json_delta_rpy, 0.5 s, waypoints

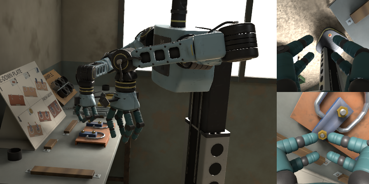R 379 -170 35, 0 0 -100, -30 96 0, 13, tips 19 -14 109, 19 15 110, -19 14 109, -19 -14 109. L 341 336 171, -1 1 -100, 47 -88 -1, 33, tips 19 25 131, 19 -25 131, -19 -25 131, -19 25 131. Base. Camera 591 1291 546, -28 -93 -24, -96 28 4

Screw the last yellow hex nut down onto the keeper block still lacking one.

{"right": {"position": {"x": -16.8, "y": 13.3, "z": -0.6}, "rotation": {"roll": 0.0, "pitch": 0.0, "yaw": 70.8}, "thumb": {"thumb_x": 0.0, "thumb_y": 0.0, "thumb_z": -0.1}, "index": {"index_x": 0.0, "index_y": 0.1, "index_z": -0.1}, "middle": {"middle_x": 0.0, "middle_y": -0.6, "middle_z": -0.7}, "ring": {"ring_x": 0.0, "ring_y": 0.1, "ring_z": 0.2}}, "left": {"position": {"x": 0.0, "y": -0.1, "z": 0.1}, "thumb": {"thumb_x": 0.0, "thumb_y": -0.4, "thumb_z": 0.0}, "index": {"index_x": 0.0, "index_y": -0.1, "index_z": -0.1}, "middle": {"middle_x": 0.0, "middle_y": -0.6, "middle_z": -0.1}, "ring": {"ring_x": 0.0, "ring_y": 0.2, "ring_z": -0.5}}, "base": {"forward": 0.1, "left": 0.2, "turn_left": 0.0}}
